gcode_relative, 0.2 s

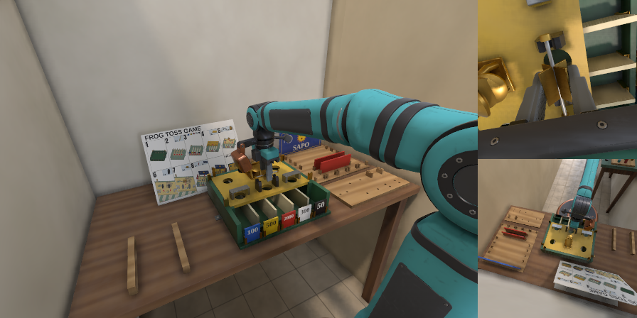R 533 -40 942, 0 -7 -100, -100 2 0, 26. Base. Camera -72 333 1354, 83 -36 -43, -43 -90 -6

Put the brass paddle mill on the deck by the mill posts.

G91 G1 X0.9 Y0.1 Z-6.2 A-0.5 B0.1 C0.0 S0.0
